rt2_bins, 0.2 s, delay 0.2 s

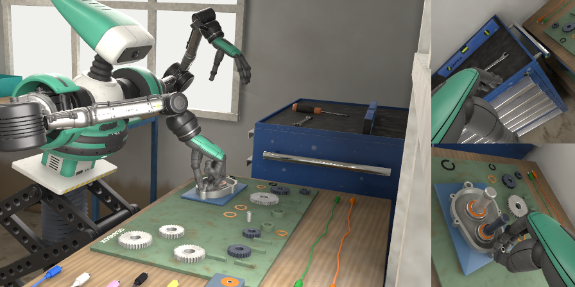R 513 -133 52, -6 -4 -100, 79 61 -7, 1, tips 15 38 125, 23 52 125, 6 56 125, -10 42 58, -22 41 52. L 379 330 266, 0 0 -100, -100 0 0, 96, tips 15 12 123, 21 -106 124, 4 -106 125, -13 -107 122, -28 -104 102. Base. Camera 963 -1169 422, -37 90 -23, 92 39 5

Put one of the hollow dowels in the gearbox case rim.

0 128 128 128 129 126 128 255 128 128 128 128 128 128 128 128 128 128 128 128 128 128 128 128 128 128 128 128 128 0 128 128 128 128 128 128 128 128 128 128 128 128 128 128 128 128 128 128
